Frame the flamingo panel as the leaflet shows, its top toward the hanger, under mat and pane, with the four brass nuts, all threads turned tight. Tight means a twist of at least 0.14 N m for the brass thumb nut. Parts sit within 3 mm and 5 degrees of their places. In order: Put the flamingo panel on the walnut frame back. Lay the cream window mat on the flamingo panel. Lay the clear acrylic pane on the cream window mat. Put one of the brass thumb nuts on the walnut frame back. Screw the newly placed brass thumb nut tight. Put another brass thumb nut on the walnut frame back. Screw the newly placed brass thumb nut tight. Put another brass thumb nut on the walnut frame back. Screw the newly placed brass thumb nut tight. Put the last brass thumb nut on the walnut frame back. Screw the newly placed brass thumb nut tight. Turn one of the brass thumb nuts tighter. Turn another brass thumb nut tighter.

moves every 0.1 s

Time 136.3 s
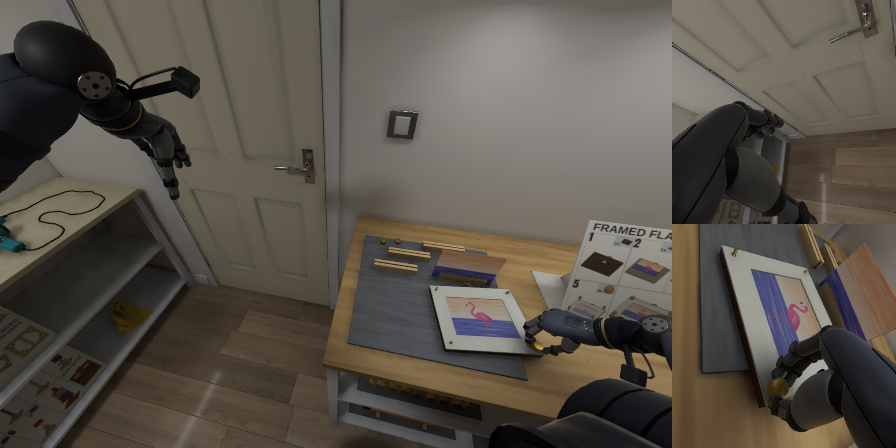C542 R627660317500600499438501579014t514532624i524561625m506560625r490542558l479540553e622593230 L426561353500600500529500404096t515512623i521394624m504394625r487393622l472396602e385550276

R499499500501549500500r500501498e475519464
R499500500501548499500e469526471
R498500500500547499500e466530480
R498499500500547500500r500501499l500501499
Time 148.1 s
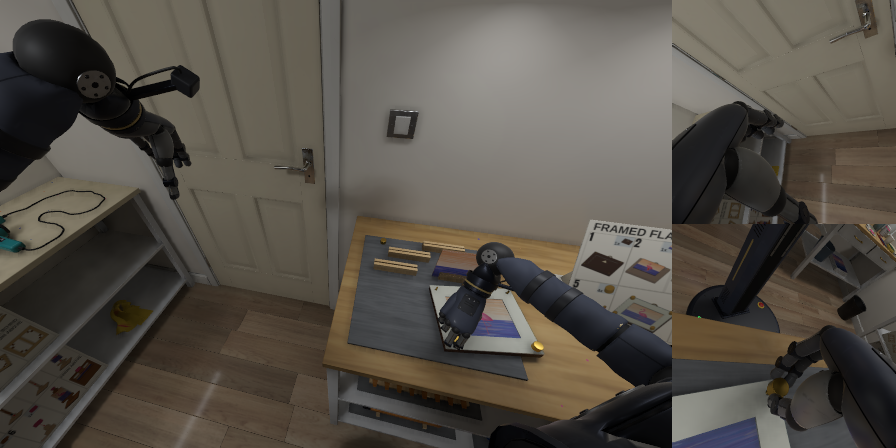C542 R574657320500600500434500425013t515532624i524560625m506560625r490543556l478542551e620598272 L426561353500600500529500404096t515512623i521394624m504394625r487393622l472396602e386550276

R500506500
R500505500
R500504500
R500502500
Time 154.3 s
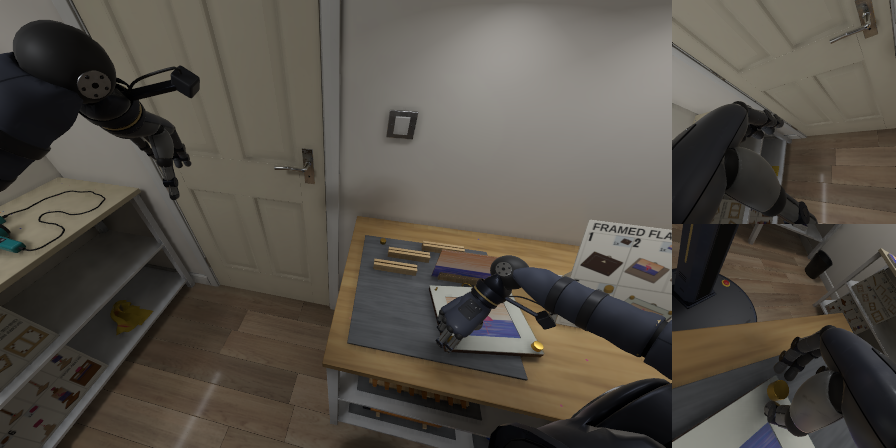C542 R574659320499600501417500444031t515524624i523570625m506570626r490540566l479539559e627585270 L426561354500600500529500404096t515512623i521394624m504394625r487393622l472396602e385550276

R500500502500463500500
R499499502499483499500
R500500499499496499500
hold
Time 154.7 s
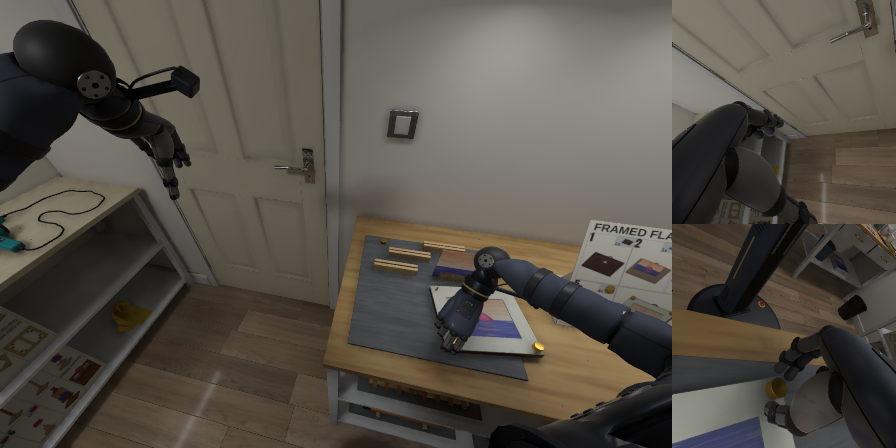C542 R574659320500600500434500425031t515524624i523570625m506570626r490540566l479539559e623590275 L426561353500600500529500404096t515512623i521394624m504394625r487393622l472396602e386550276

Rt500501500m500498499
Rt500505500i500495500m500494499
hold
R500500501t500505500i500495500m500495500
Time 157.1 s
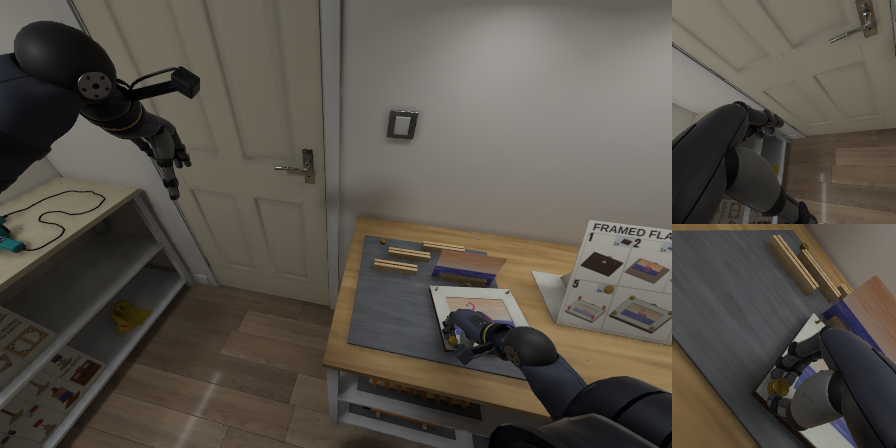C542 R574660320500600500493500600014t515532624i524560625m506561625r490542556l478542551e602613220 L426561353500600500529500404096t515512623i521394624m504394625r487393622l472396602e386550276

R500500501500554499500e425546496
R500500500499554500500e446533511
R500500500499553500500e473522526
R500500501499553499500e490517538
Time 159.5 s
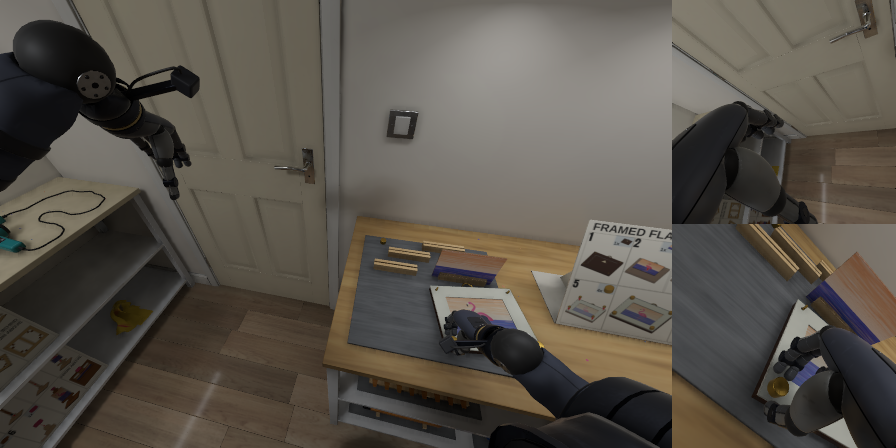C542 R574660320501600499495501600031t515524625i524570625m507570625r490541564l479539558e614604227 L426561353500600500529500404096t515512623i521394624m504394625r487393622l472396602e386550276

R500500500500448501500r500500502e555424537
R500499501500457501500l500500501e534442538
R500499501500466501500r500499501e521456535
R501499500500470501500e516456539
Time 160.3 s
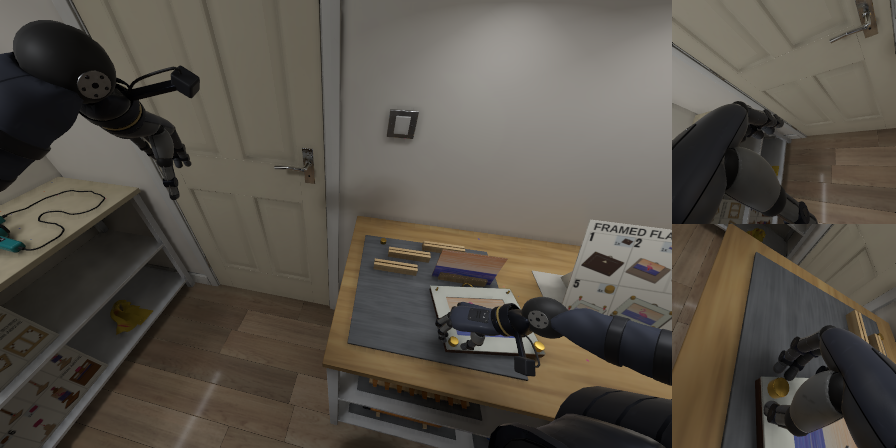C542 R575659320501600500413501549031t515524625i524570625m507570625r490540566l479539559e634569254 L426561353500600500529500404096t515512623i521394624m504394625r487393622l472396602e385550276

R499499500500469501500e495521505
R499499499500461501500
R499500500500457500500
R500500501500458500500e494505534
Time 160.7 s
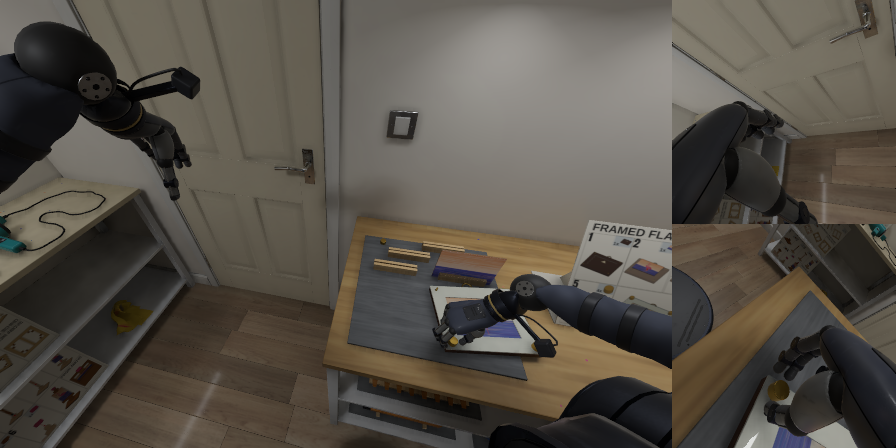C542 R574660320500600500400500493031t515524625i524570625m507570625r490540566l479539559e632575262 L426561353500600500529500404096t515512623i521394624m504394625r487393622l472396602e385550276

R501499501500461500500e489525519
R501499499500461500500e484539513
R500500499500457500500
R500500500500457500500
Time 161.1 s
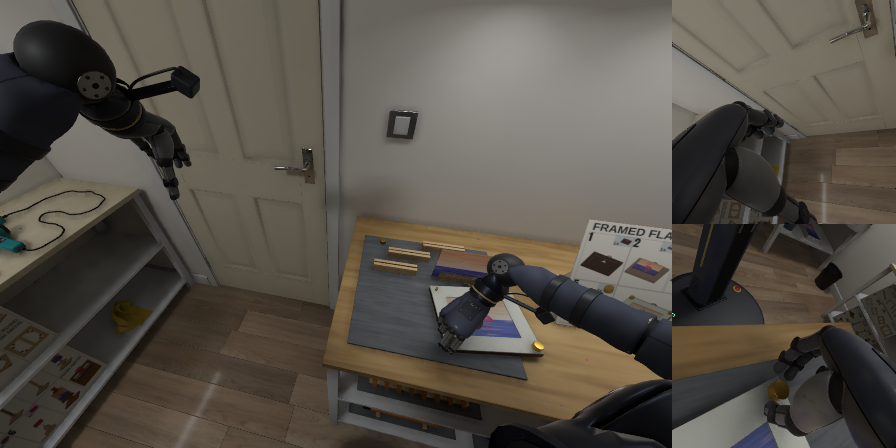C542 R574659320499600500423500437031t515524625i524570625m507570625r490540566l479539559e626587271 L426561354500600500529500404096t515512623i521394624m504394625r487393622l472396602e385550276

R499500502500473499500
R499500501500490499500
R500500499
hold
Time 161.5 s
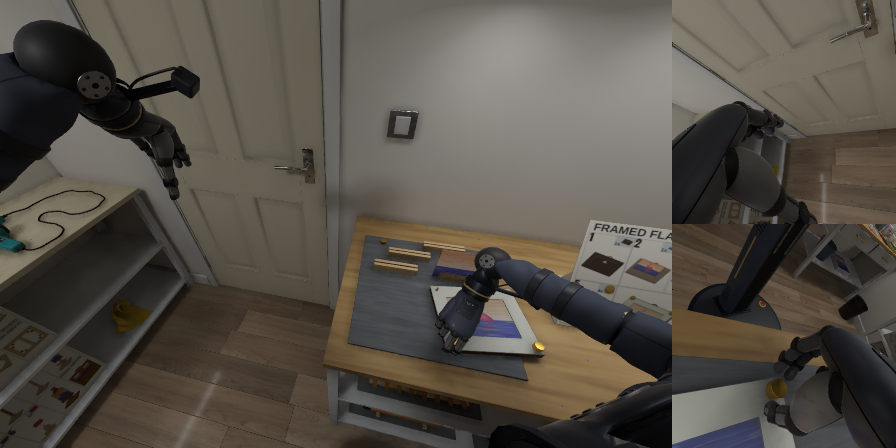C542 R574659320500600500434500425031t515524625i524570625m507570625r490540566l479539559e623590275 L426561353500600500529500404096t515512623i521394624m504394625r487393622l472396602e386550276

hold
Rt500501500i500499500m500499500
R500500501500501500500t500506500i500495500m500495500
hold
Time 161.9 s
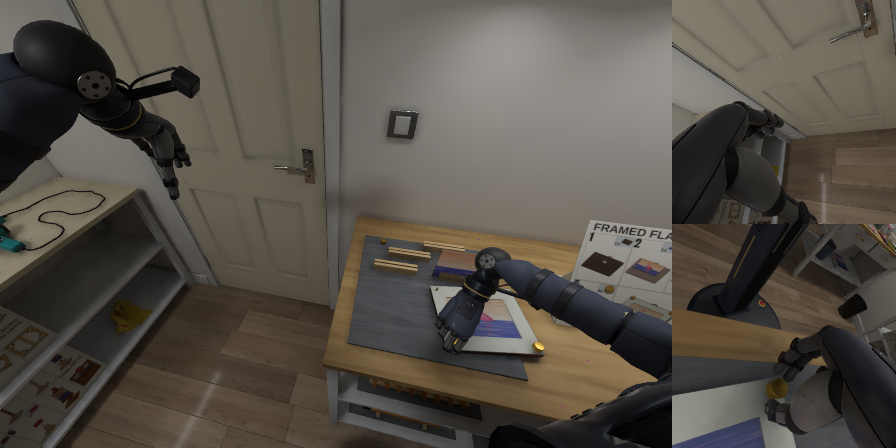C542 R574659320500600500434500425025t515527625i524567625m507567625r490540566l479539559e623590275 L426561353500600500529500404096t515512623i521394624m504394625r487393622l472396602e386550276

R501501500t500505500i500495500m500495500
R501501500500501500500t499505500i500495500m500495500
Ri500495500m500495500
R501500500500501500500t500500499i500495500m500495500
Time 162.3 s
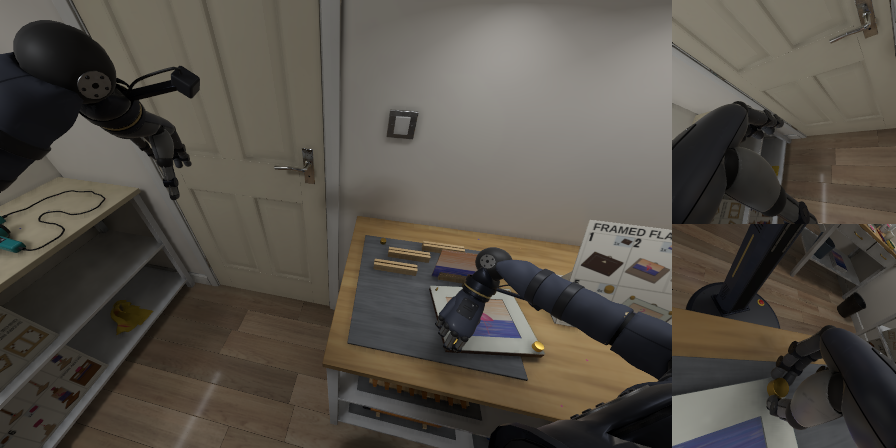C542 R574660320500600500433500426016t515530625i524561626m507562626r490540566l479539559e623590275 L426561353500600500529500404096t515512623i521394624m504394625r487393622l472396602e385550276

R501500500500502500500i500495500m499500500
R500500500500504500500t500506498i499498499m499497498
R500500500500512500500t501513497i499497498m500495497r500501498l500501498
R501500500500521500500t502517496i499495498m500493497r500500497l501500497
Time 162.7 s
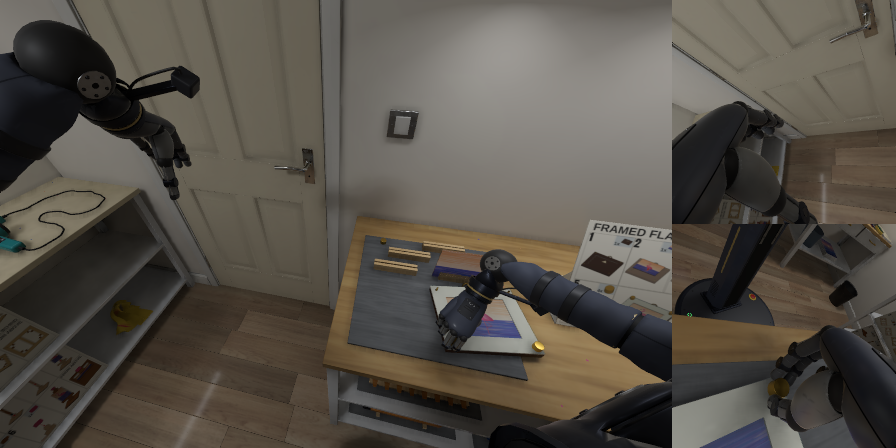C542 R575660320500600500424500435014t515532624i524560625m506562625r490540565l479539558e624589273 L426561353500600500529500404096t515512623i521394624m504394625r487393622l472396602e385550276

R500500500500532500500t502516496i499494498m500492497r500500497l501500497
R500500500500542500500t502514496r500500497l501500497e515480474
R500499499500546500500i498493498r500500497
R500499499500546500500r500500497l500500498
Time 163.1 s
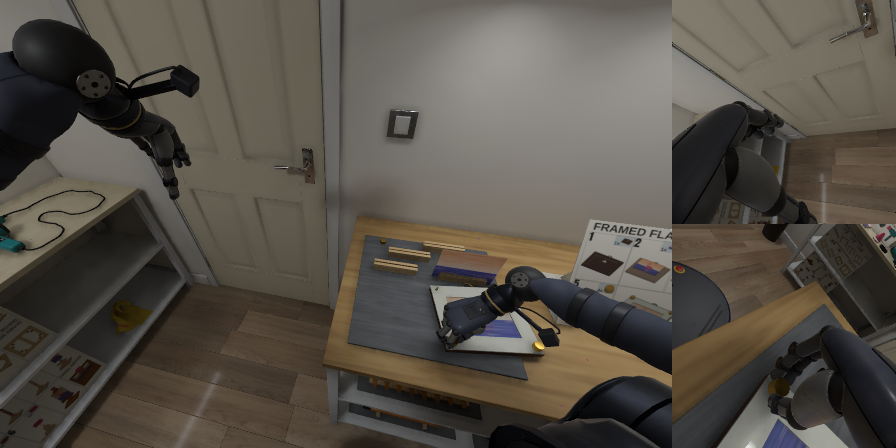C542 R575659320500600500400500491014t515533624i524560625m506562625r490540561l479539555e630581263 L426561353500600500529500404096t515512623i521394624m504394625r487393622l472396602e386550276

R499500500500547500500r500500497l500500498
R499500500501549500500e499507453
R500499500501550500500r500501498l500501498e488526443
R500499500500550500500e475543440
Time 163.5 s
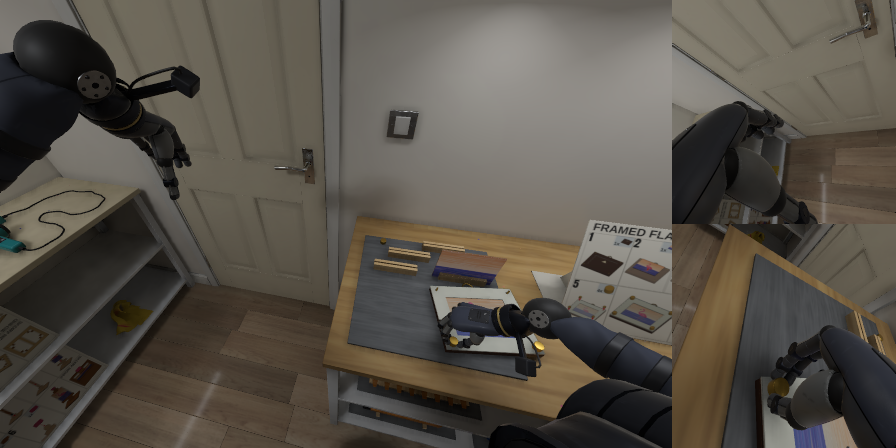C542 R575660320500600500420500560013t515532624i524560625m506562625r490541558l479540553e629585243 L426561353500600500529500404096t515512623i521394624m504394625r487393622l472396602e385550276

R500500500500550500500e463551445
R500500501500551499500t501514496r499501498l500501499
R500500501500553499500e432563460
R500500501500554499500
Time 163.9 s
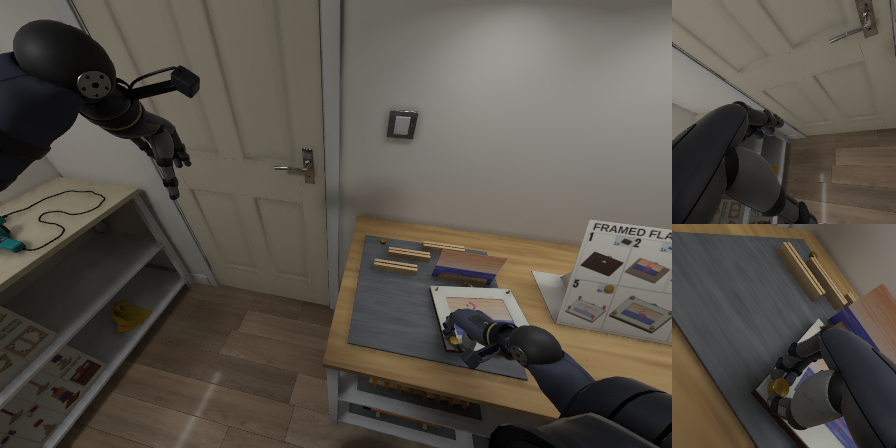C542 R575660320500600500485500599014t515532624i524560625m506561625r490541556l478541551e608609222 L426561353500600500529500404096t515512623i521394624m504394625r487393622l472396602e385550276

R500500501500554499500r500502499l500501499
R500500501499554499500e432541505
R500500500499554500500e464526521
R500500500499554500500e486518534
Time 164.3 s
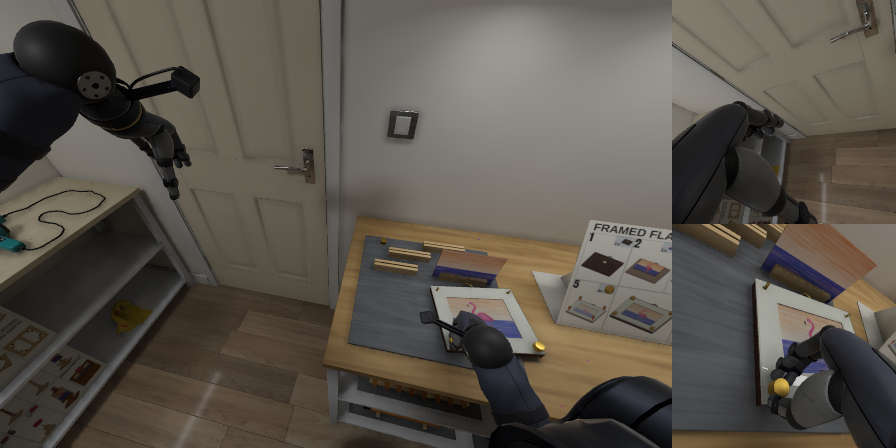C542 R575660320499600500561500579013t515532624i523560625m506561625r490543556l478542550e580627221 L426561353500600500529500404096t515512623i521394624m504394625r487393622l472396602e386549276

R500500500499554499500e488518543
R501500501499553499500e478518547
R500499501499548499500e467517543
R499499500499529499500
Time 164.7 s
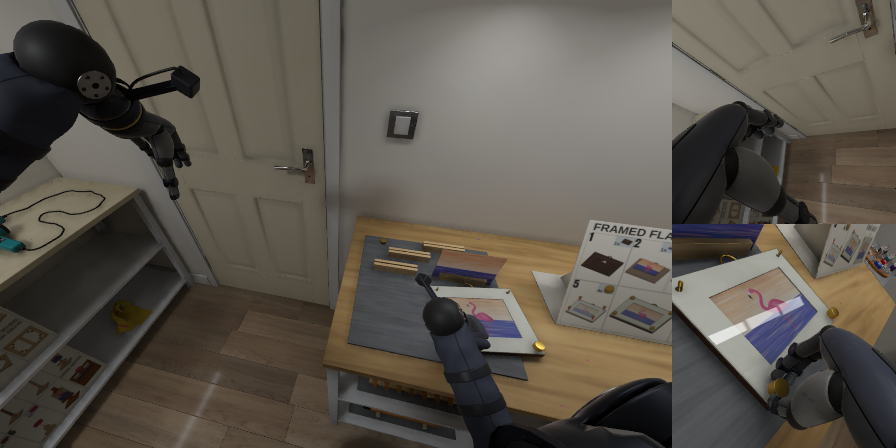C542 R575660320500600501598500518014t514532624i523560625m506561625r490543556l478542550e570634238 L426561353500600500529500404096t515512623i521394624m504394625r487393622l472396602e386550276

hold
R501499499499501500500
R501499499499500500500
hold
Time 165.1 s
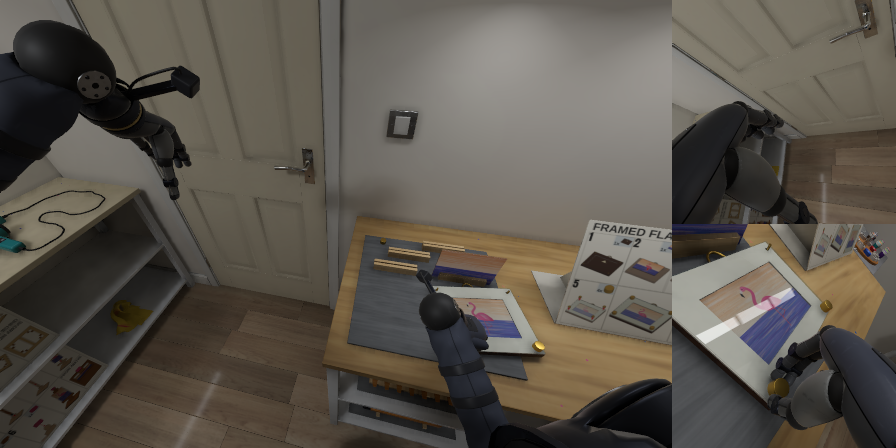C542 R575660320500600500599500515014t514532625i523559625m506561625r490543556l478542550e567635241 L426561353500600500529500404096t515512623i521394624m504394625r487393622l472396602e385550276

hold
R500499500500498500500t501510497i499496498m500495498
R500499500500494500500t500502500i500499500m500499500
R500499499500486500500t500499500i500501500m500501500
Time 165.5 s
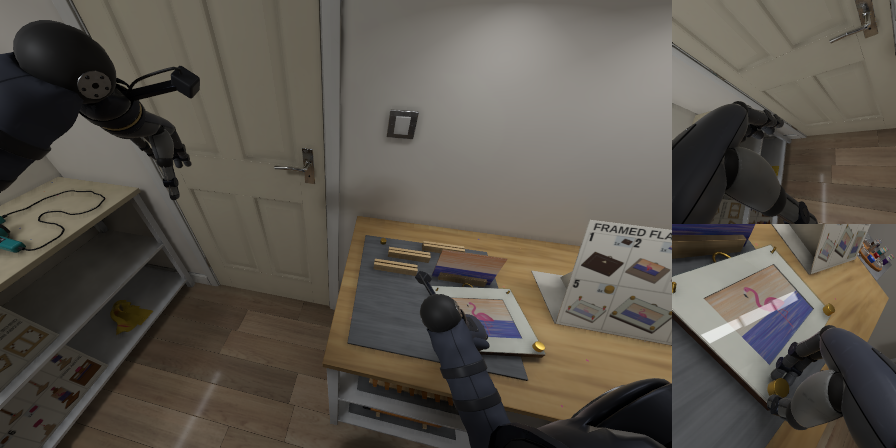C542 R575660320500600500598500521016t514531625i524560626m506562626r490543556l478542550e569635240 L426561353500600500529500404096t515512623i521394624m504394625r487393622l472396602e386550276

R500499499500475500500t500498500i500502500m500502500
R500500499500462500500t500497500i500503500m500503500e545481473
R500500499500452500500t500495500i500506500m500505500r500499501l500500501
R500500498500448501500t500494500i500508500m500506500r500498504l500498504e568458473
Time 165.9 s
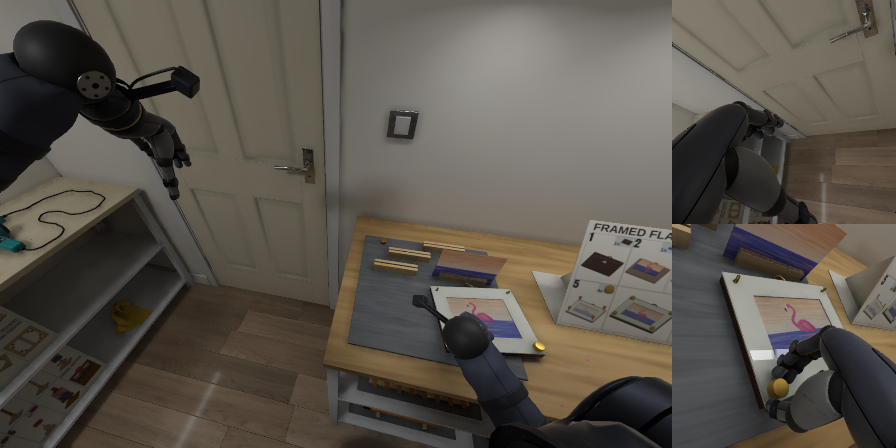C542 R575660320501600499569500573025t515526625i524565626m506566626r490542556l478542551e586627230 L426561353500600500529500404096t515512623i521394624m504394625r487393622l472396602e386550276

R500499499500447501500i500506500l501498506
R500499499500446501500t500498500r500499506l500499503
R500500500500446501500l501498503e570428508
R500500500500446501500r500500502l501499503
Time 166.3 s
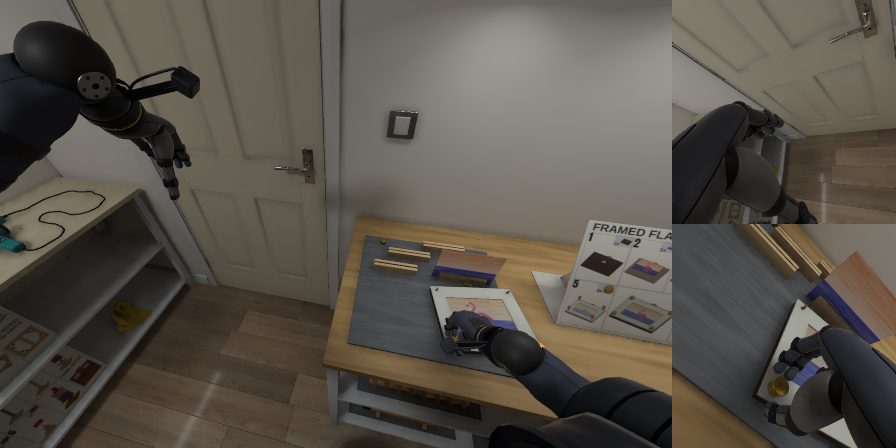C542 R575660319501600499496501600032t514523625i524570626m506570626r490541563l478539556e616602228 L426561353500600500529500404096t515512623i521394624m504394625r487393622l472396602e385550276

R500500500500448501500r500500502l501499503e552423539
R500500500500458501500r500500502e532443537
R500499501501469501500r500500502l500500502e518459532
R500499501500474501500r500500502e512466532
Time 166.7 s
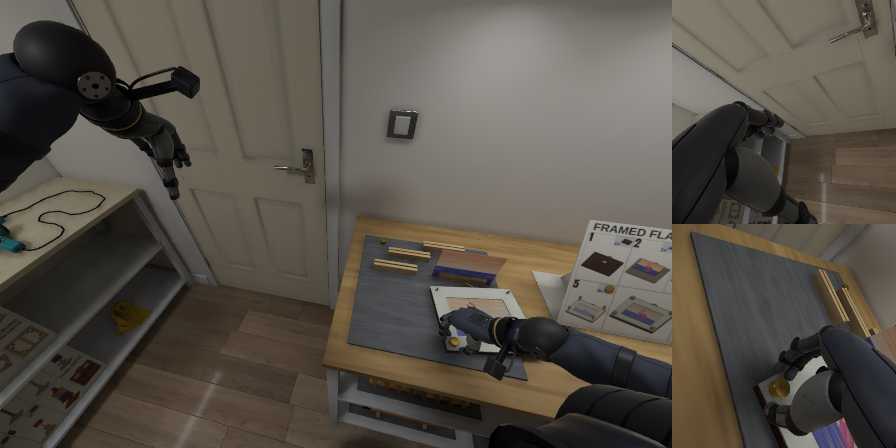C542 R574660319501600500441500581032t514523625i524570626m506570626r490541565l479539559e632577243 L426561353500600500529500404096t515512623i521394624m504394625r487393622l472396602e385550276

R501499500500475501500e508472529
R501500500500475500500r500499501e504483523
R501500501500474500500e500498515
R500500501500473500500e498510507
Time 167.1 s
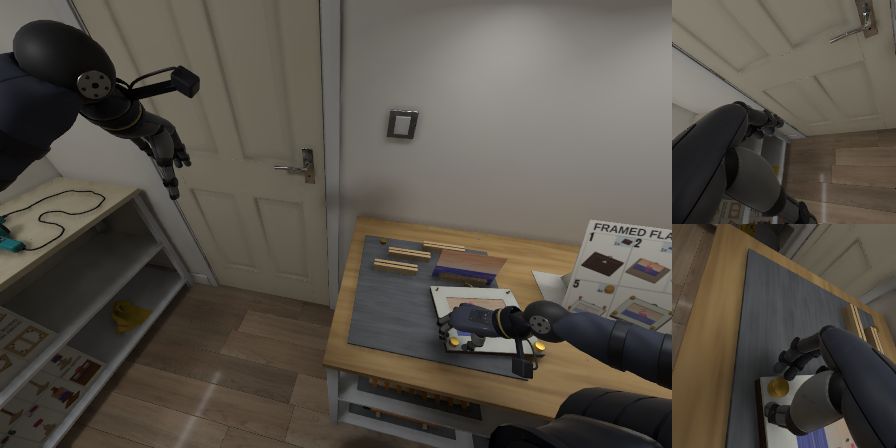C542 R575660320501600500415501553032t514523625i524570626m506570626r490540566l479539560e634569252 L426561353500600500529500404096t515512623i521394624m504394625r487393622l472396602e385550276

R499499500500471501500e496519504
R499499499500464501500e495519513
R498500499500456500500
R499500500500455500500
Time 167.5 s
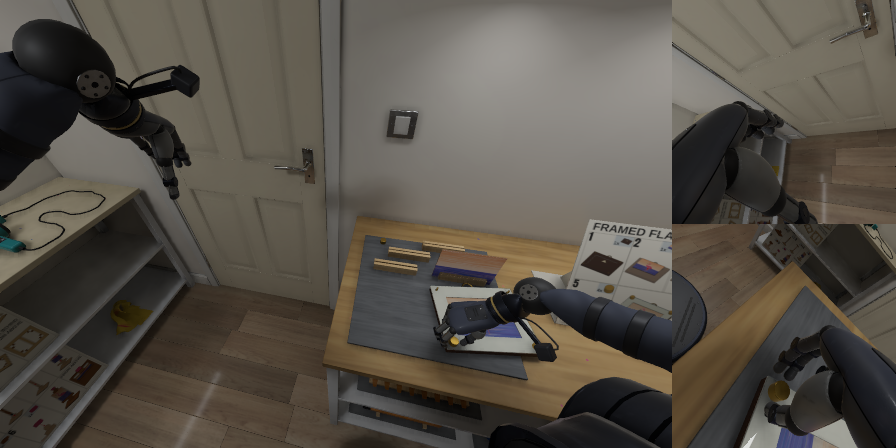C542 R574659319500600501400500499032t514523625i524570626m506570626r490540566l479539560e632575260 L426561354500600500529500404096t515512623i521394624m504394625r487393622l472396602e385550276

R502499501500459500500e491515527
R502499500500461500500e485537514
R500500499500457500500
R499501500500454500500
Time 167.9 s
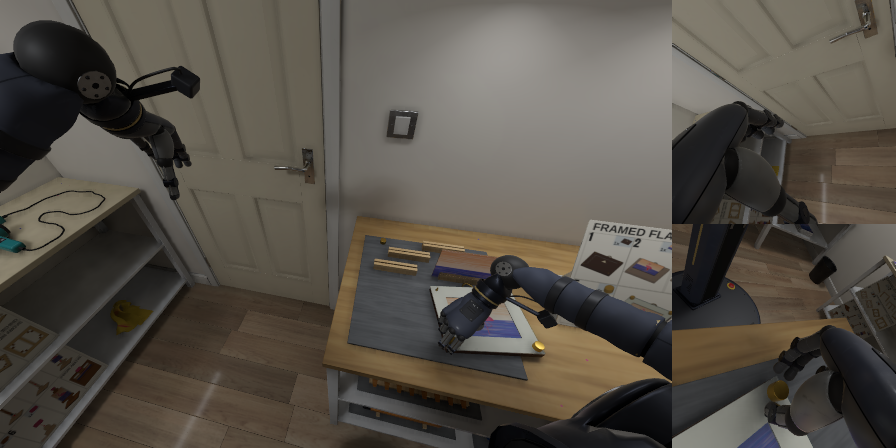C542 R575659320499600501420500440032t514523625i524570626m506570626r490540566l479539560e627585270 L426561354500600500529500404096t515512623i521394624m504394625r487393622l472396602e385550276

R500500502500467499500
R499500501500486499500
hold
hold
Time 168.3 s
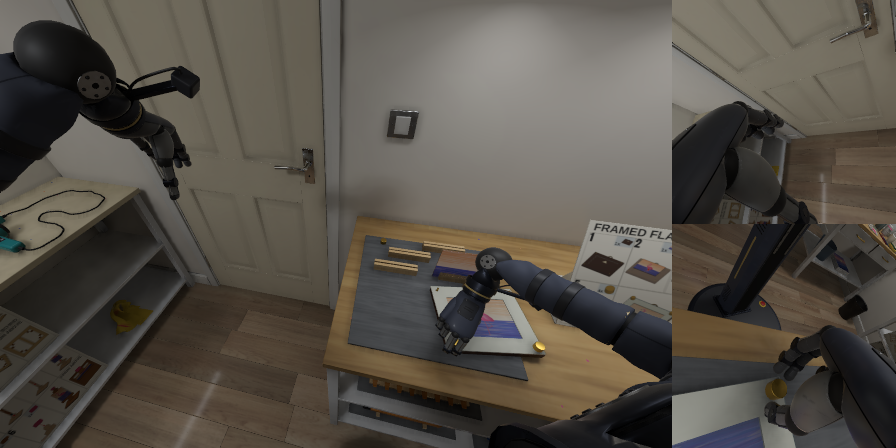C542 R575659319500600500434500425032t514523625i524570626m506570626r490540566l479539560e623590275 L426561353500600500529500404096t515512623i521394624m504394625r487393622l472396602e386550276

hold
hold
R500501501t501507500i500494500m500494500
R501501501500501500500
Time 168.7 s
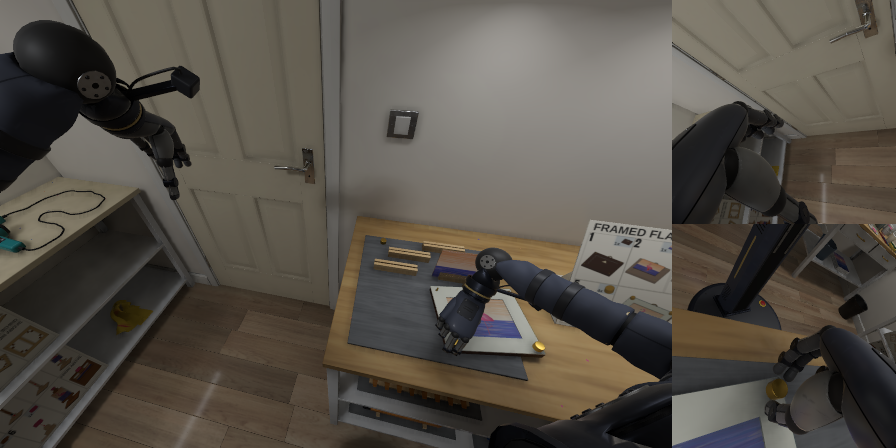C542 R575660320500600500434500425025t515527625i524567626m506567626r490540566l479539560e623590275 L426561353500600500529500404096t515512623i521394624m504394625r487393622l472396602e386550276

Rt500507500i500494500m500494500
R501500500500501500500t500506500i500494500m500494500
Rt500501500i500494500m500494500
R500500500500501500500i500494499m500499499
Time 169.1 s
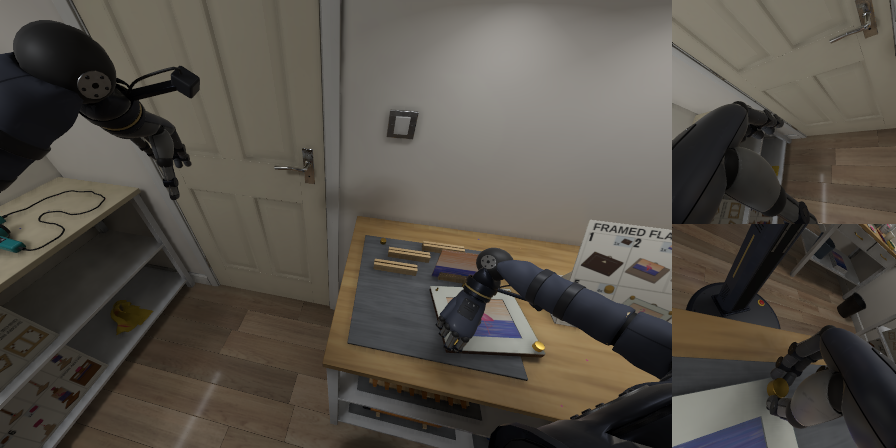C542 R575660320500600500433500426016t515530625i524561626m507561626r490540566l479539560e623590275 L426561353500600500529500404096t515512623i521394624m504394625r487393622l472396602e385550276

R500500500500502500500t500507498i500498499m500497498l500500499
R501500500500505500500t501513496i499497498m500495497r500501498l500501498
R501500500500512500500t501514496i499496498r500500497l501500497
R500500500500520500500m499494498r500500497l501501497
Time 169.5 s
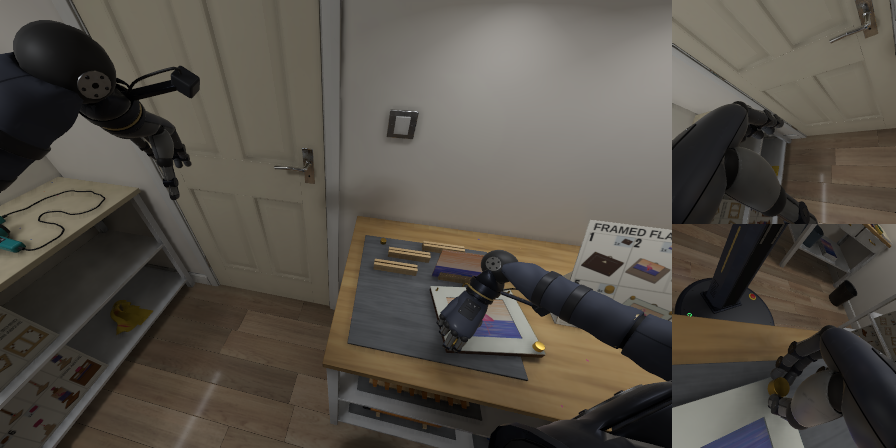C542 R575660320500600500424500435014t514532624i524560625m507562625r490540564l479539558e624588273 L426561353500600500529500404096t515512623i521394624m504394625r487393622l472396602e385550276

R500499500500532500500t502512497i499494499r500500497e512486480
R500499499500542500500t502511497i499495499r500500497l501500498
R499499499500546500500t502511497i498494498r500500497l500500498
R499499500500546500500t502513496m500493497r500500497l500500498e509490462
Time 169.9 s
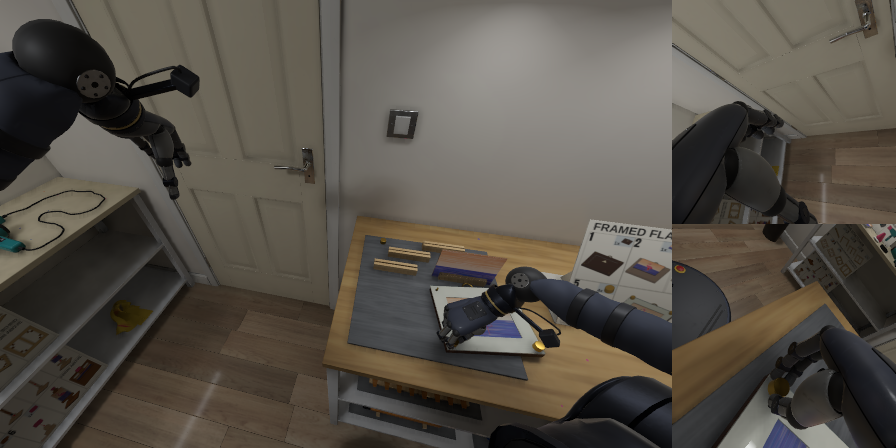C542 R575660320500600500400500491013t514532625i524560625m506561625r490540560l479540555e630581263 L426561353500600500529500404096t515512623i521394624m504394625r487393622l472396602e385550276

R500500500500547500500t503515496i499493498r500500497l500500498
R500499500501549500500t503516495i499493498m500493497r500501497l500501498e500504453
R500499500501550500500l500501498e488525444
R499499500500550500500t502515495i498492497e474543440
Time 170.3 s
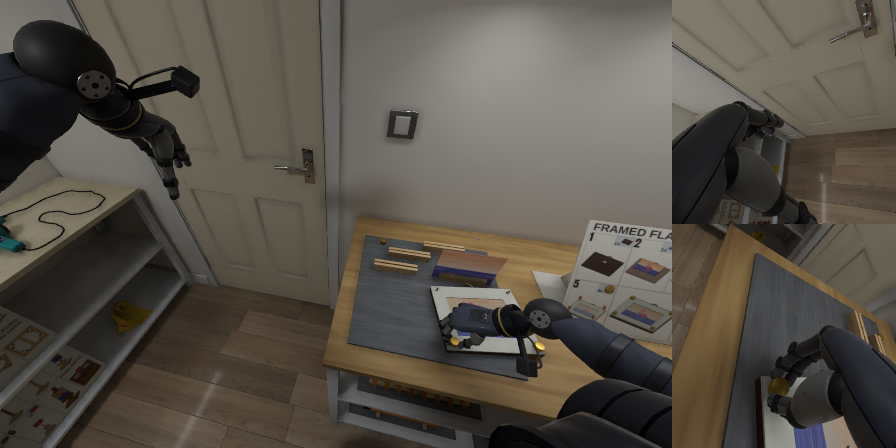C542 R575660320500600500420500560013t515533624i524561626m506561625r490541557l479541552e629585242 L426561353500600500529500404096t515512623i521394624m504394625r487393622l472396602e385550276

R499499500500550500500r499501499l500501499e463550445
R499499500500551499500
R500499501500553499500e432563460
R499499501500554500500t501515495r500502499e423561473
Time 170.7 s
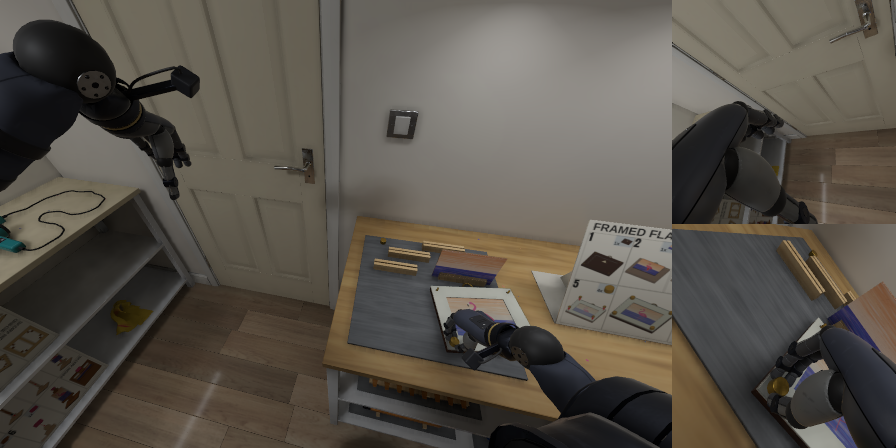C542 R575660320500600500485500599013t515533624i524561625m506561625r490542557l478542551e607609221 L426561353500600500529500404096t515512623i521394624m504394625r487393622l472396602e385550276

R499499501500554500500
R498499501499554499500e428543505
R498499501499554499500e455529520
R498500501499554500500e481520533
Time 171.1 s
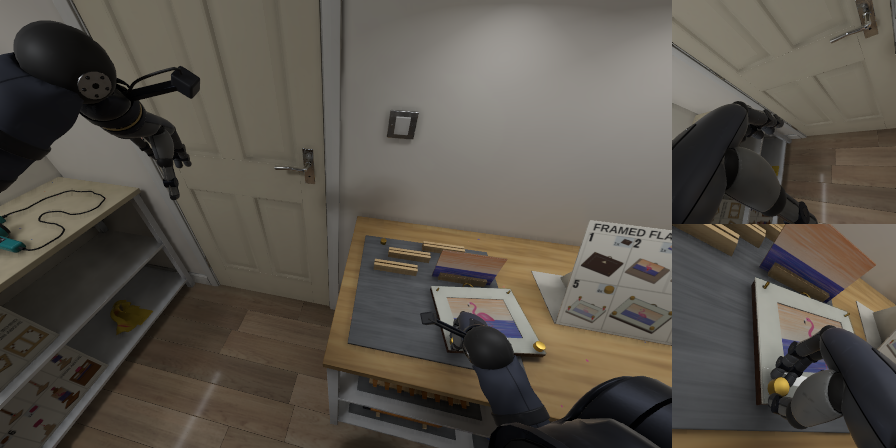C542 R575660319500600500561500579013t514533624i524560625m506561625r490543556l478542551e580627221 L426561353500600500529500404096t515512623i521394624m504394625r487393622l472396602e386550276

R499500501499554500500e493517544
R499499501499554499500e479519548
R499499501499549499500
R497498501499529500500
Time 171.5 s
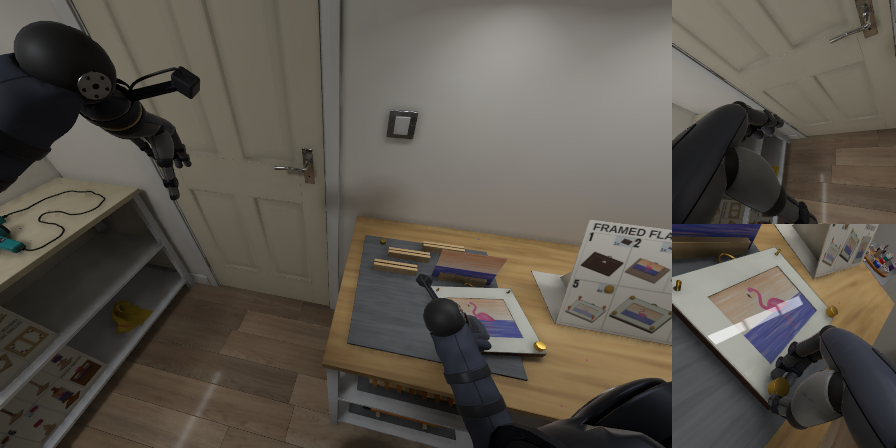C542 R575660320500600501598500518013t514533624i524560625m506561625r490543556l478542551e569634237 L426561353500600500529500404096t515512623i521394624m504394625r487393622l472396602e385550276

hold
R499499500499501500500t502513496i499493498m500494498
Rt502510497i499494498m500495498
Rt502507498i499496499m500496499
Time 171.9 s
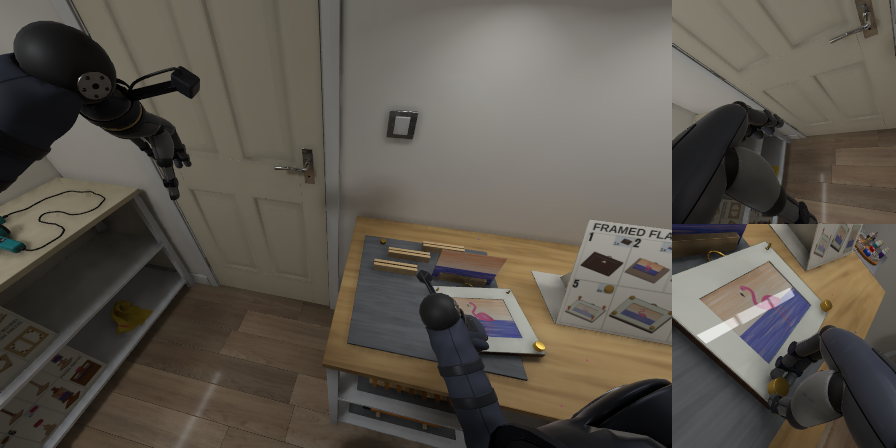C542 R575660320500600500599500515013t515532624i524560625m506561625r490543556l478542551e566635240 L426561353500600500529500404096t515512623i521394624m504394625r487393622l472396602e385550276

R500499500500498500500t500502500i499499500m500499500
R500499500500493500500t500499500i500501500m500501500
R500499499500484500500t500498500i500502500m500502500e520495489
R500499499500474500500t500497499i500503499m500503499
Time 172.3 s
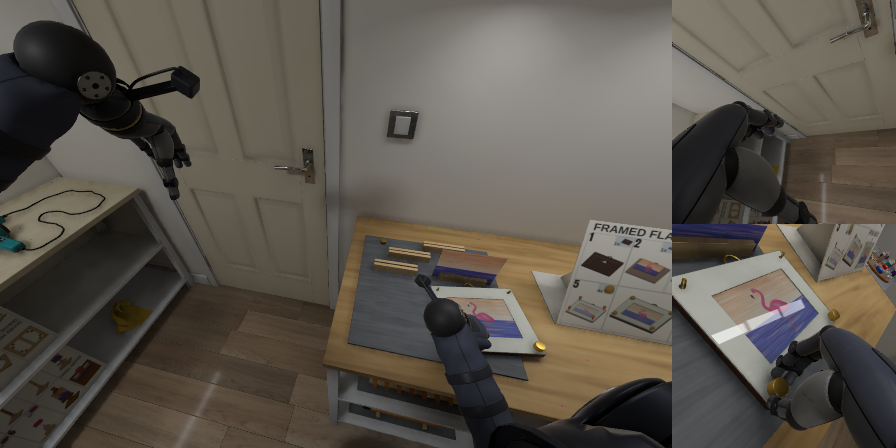C542 R575660320500600500595500531018t515530625i524563626m506563626r490543556l478542551e571634238 L426561353500600500529500404096t515512623i521394624m504394625r487393622l472396602e386550276

R501499500500461500500t500496500i500504500m500504500
R500500500500451500500t500494500i500507500m500507500r500500503l500498504e559469470
R500500499500447500500r500498506l500499503
R500500499500447501500r500499504l501497504e571447483
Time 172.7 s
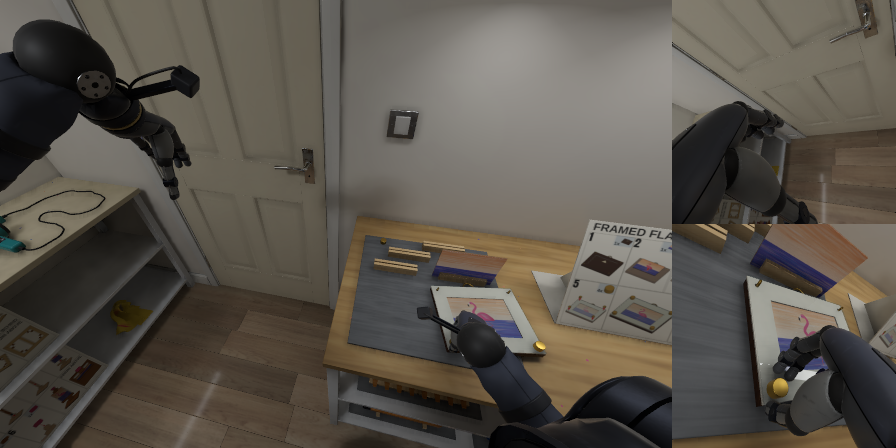C542 R575660320501600500551500586030t514524625i524569625m506570626r490542560l478540554e594622227 L426561353500600500529500404096t515512623i521394624m504394625r487393622l472396602e386550276

R500500499500447501500r500498505l501499504
R500500500500447501500r500499504l501499504
R500500500500446501500r500498503
R500499500500449501500r500500502e552423540
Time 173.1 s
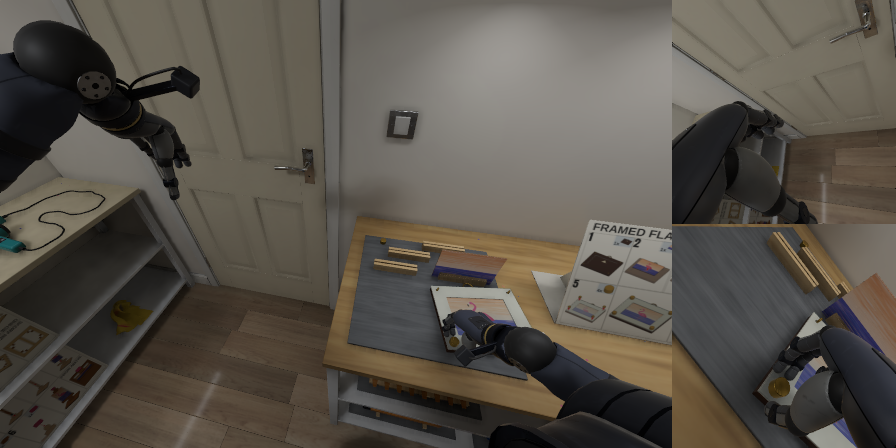C542 R575660319501600499474501596032t514524625i524570625m506570626r490540565l479539559e623593231 L426561353500600500529500404096t515512623i521394624m504394625r487393622l472396602e385550276

R501499501500459501500r500500502l500500501e532442539
R501499501500469501500e518459533
R501499500500474501500e512465533
R501500500500475500500e508473529
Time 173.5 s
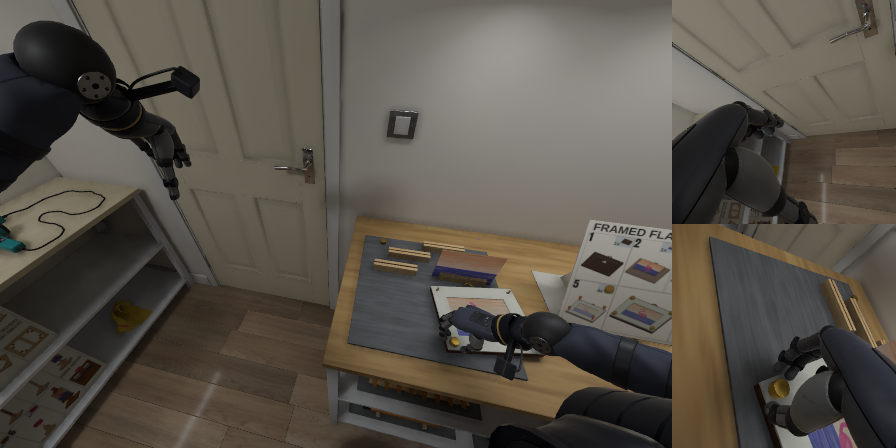C542 R575659319500600499433501574032t514524625i524570625m506570626r490540566l479539559e633572246 L426561353500600500529500404096t515512623i521394624m504394625r487393622l472396602e386550276

R501501501500474500500e503486524
R500500501500473500500e500500513
R500499501500473500500e497514505
R500499500501470501500e495521503
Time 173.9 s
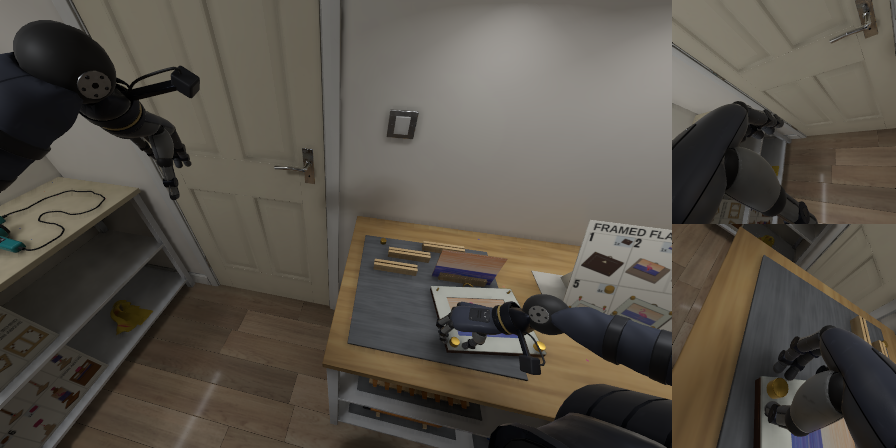C542 R575660320501600500409501542032t514524625i524570625m506570626r490540566l479539559e633572253 L426561353500600500529500404096t515512623i521394624m504394625r487393622l472396602e385550276

R499500499500461501500e495517518
R498500499500454500500
R500499501500456500500
R501499501500460500500e491514527
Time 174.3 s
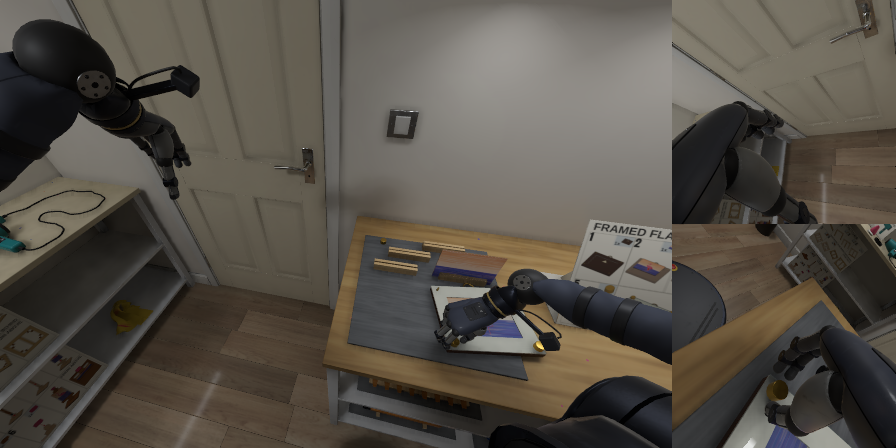C542 R575659319500600500402500480032t514524625i524570625m506570626r490540566l479539559e631575264 L426561353500600500529500404096t515512623i521394624m504394625r487393622l472396602e386550276

R501500500500461500500e486533516
R500500499500457500500
R500500500500456500500
R500499502500471499500
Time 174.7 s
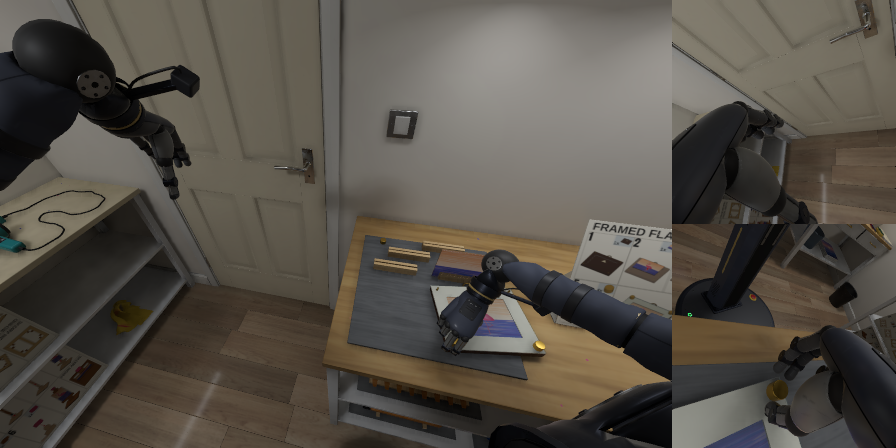C542 R575659320499600501431500428032t514524625i524570625m506570626r490540566l479539559e625588273 L426561353500600500529500404096t515512623i521394624m504394625r487393622l472396602e385550276

R500500501499489499500
hold
R500500499
Rt501505500i500496500m500495500
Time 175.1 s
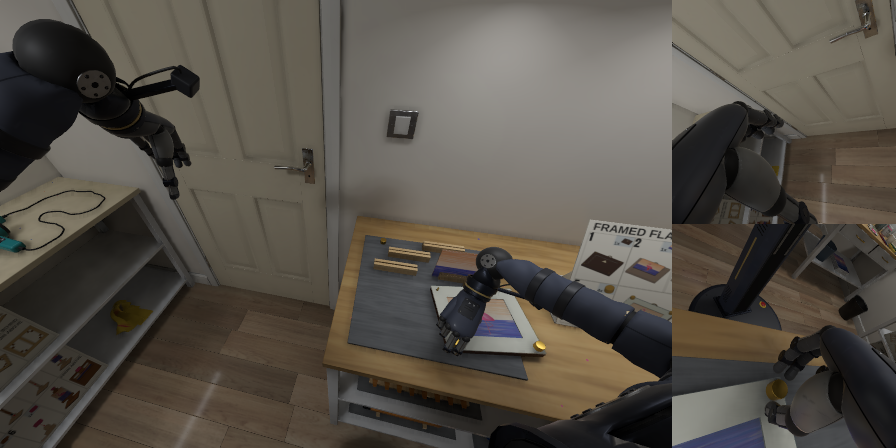C542 R575659320500600500434500425031t514524625i524570625m506570626r490540566l479539559e623589275 L426561353500600500529500404096t515512623i521394624m504394625r487393622l472396602e385550276

R500500500t501506500i500495500m500494500
R500500500500501500500i500495500m500494500
R501500500t500505500i500495500m500494500
R501501500500501500500t500499500i500495500m500494500
